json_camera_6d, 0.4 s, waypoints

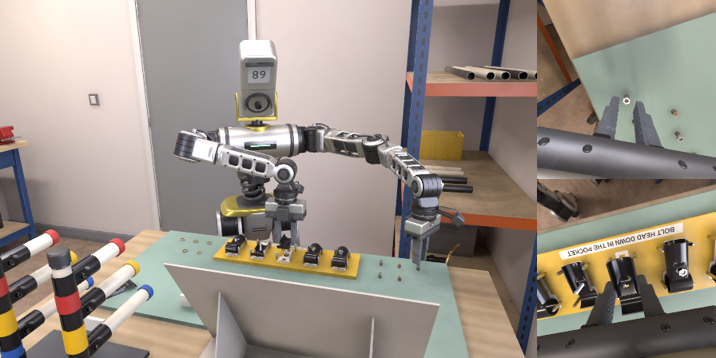R 52 177 1148, 3 96 29, 96 6 -29, 32. L 416 217 1079, 2 96 29, -74 22 -64, 22. Base. Camera 582, -2 -96 -29
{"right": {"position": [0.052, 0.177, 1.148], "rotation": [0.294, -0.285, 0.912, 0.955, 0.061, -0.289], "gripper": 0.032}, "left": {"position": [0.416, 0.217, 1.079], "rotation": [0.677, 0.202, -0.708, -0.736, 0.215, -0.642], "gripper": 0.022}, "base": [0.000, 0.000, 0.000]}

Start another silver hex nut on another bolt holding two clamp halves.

{"right": {"position": [0.052, 0.184, 1.150], "rotation": [0.294, -0.285, 0.912, 0.955, 0.062, -0.289], "gripper": 0.022}, "left": {"position": [0.416, 0.226, 1.082], "rotation": [0.671, 0.203, -0.713, -0.741, 0.214, -0.637], "gripper": 0.022}, "base": [0.000, 0.000, 0.000]}
